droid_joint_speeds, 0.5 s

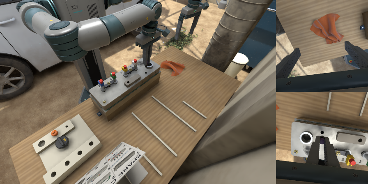R joints 97 6 -88 94 97 -93 88, 545 83 1016, 0 0 -100, 1 -100 0, 12. L joints 101 68 -90 105 97 -99 28, 545 447 1039, 0 0 -100, -18 -98 0, 128. Torso joints 691. Base. Camera 918 -356 1482, -43 43 -79, 70 72 1

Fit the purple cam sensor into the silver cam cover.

[0.00, 0.00, 0.00, 0.00, 0.00, 0.00, 0.00, 1.00, 0.00, 0.00, 0.00, 0.00, 0.00, 0.00, 0.00, 0.00, 0.000, 0.000, 0.000, 0.000]
